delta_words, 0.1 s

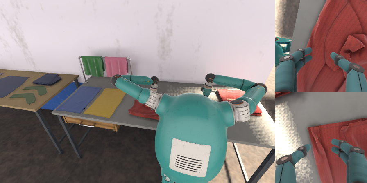R 523 780 980, 2 100 9, -41 9 -91, 55, tips 0 -37 145, 12 35 147, -12 35 146. L 83 806 962, -8 97 -24, -8 24 97, 49, tips 0 34 145, 12 -32 147, -12 -32 147. Base. Camera 1683, -3 55 83, 100 6 0

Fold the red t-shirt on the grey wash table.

R right 0 open 1t500500500i500500500m500500500 L right 0 open 1t500500500i500500500m500500500 B494498500
